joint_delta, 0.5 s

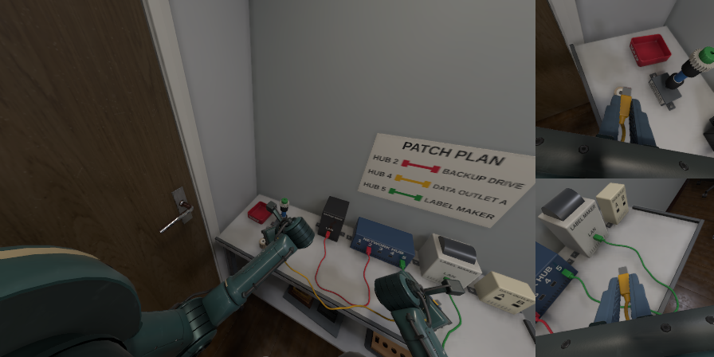R joints 12 13 -29 102 -34 -99 -104, 472 -275 905, 44 -65 -62, -83 -56 0, 14. L joints 21 3 -30 97 -31 -102 -111, 508 191 929, 45 53 -72, 76 -65 0, 14. Torso joints 488. Base. Camera 111 35 1436, 77 33 -55, 39 -92 0

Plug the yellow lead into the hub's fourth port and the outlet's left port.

R446648545627668639374486 L501456411527515526428486
